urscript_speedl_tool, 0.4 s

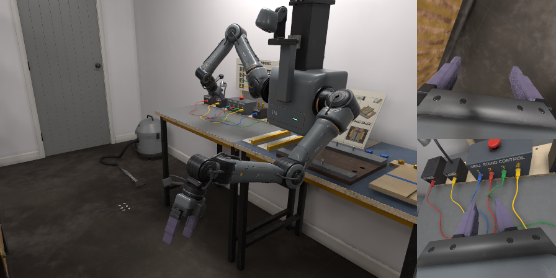R 75 372 1975, 37 60 71, 78 21 -59, 34. L -85 545 731, -32 91 -27, 45 40 80, 94. Base. Camera 527, 0 32 95, 100 0 0

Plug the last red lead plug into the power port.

halt
